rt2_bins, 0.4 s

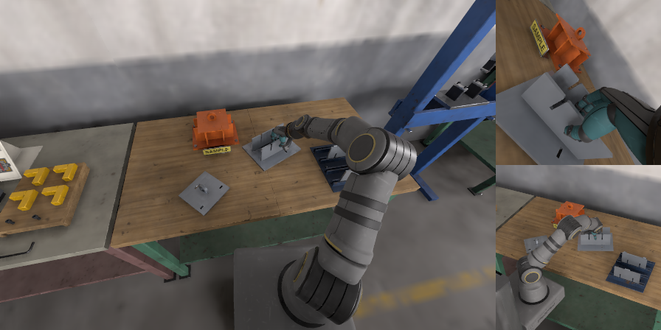R 610 -6 74, 12 -4 -99, 83 55 8, 21, tips 13 22 105, 20 56 106, 5 56 105. Base. Camera 15 155 696, 61 -3 -79, -5 -100 0

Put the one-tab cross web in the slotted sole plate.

0 117 108 179 130 127 121 179 128 128 128 128 128 128 128 128 128 128 128 128
